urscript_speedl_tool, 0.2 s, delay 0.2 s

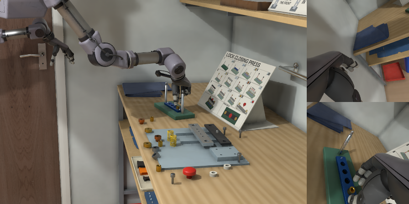R 118 526 1896, 0 100 4, 34 -4 94, 29, tips 15 23 125, 22 67 125, 5 67 125, -11 40 66, -27 38 60. L -478 415 2237, 0 100 0, -82 0 -57, 96, tips 15 12 123, 26 -105 124, 5 -106 125, -16 -106 122, -40 -102 103. Base. Camera 589, 0 27 96, 100 -1 0

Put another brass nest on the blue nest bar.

speedl(in_tool([0.086, -0.183, -0.017, -0.01, -0.04, 0.36]), a=5) # right
rq_move(189) # right
set_thumb([0.000, 0.000, 0.000]) # right
set_index([0.000, 0.000, 0.000]) # right
set_middle([0.000, 0.000, 0.000]) # right
set_ring([0.000, 0.000, 0.000]) # right
set_little([0.000, 0.000, 0.000]) # right
speedl(in_tool([0.000, 0.000, 0.000, 0.00, 0.00, 0.00]), a=5) # left
rq_move(0) # left
set_thumb([0.000, 0.000, 0.000]) # left
set_index([0.000, 0.000, 0.000]) # left
set_middle([0.000, 0.000, 0.000]) # left
set_ring([0.000, 0.000, 0.000]) # left
set_little([0.000, 0.000, 0.000]) # left
set_base([0.000, 0.000, 0.00])
